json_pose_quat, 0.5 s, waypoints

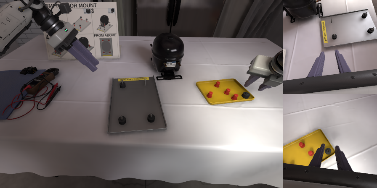R 584 -413 831, 51 -27 -82, -47 -88 0, 36. L 630 229 870, 7 -54 -84, -99 -13 0, 36. Base. Head 3 44. Camera 152 5 1169, 72 4 -69, 6 -100 0
{"right": {"position": [0.584, -0.413, 0.831], "rotation": [0.074, 0.925, -0.231, 0.294], "gripper": 0.036}, "left": {"position": [0.630, 0.229, 0.870], "rotation": [0.186, 0.720, -0.634, 0.212], "gripper": 0.036}, "base": [0.000, 0.000, 0.000], "head": [0.058, 0.760]}

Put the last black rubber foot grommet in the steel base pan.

{"right": {"position": [0.590, -0.413, 0.794], "rotation": [0.074, 0.925, -0.230, 0.294]}, "left": {"rotation": [0.186, 0.721, -0.633, 0.211]}}
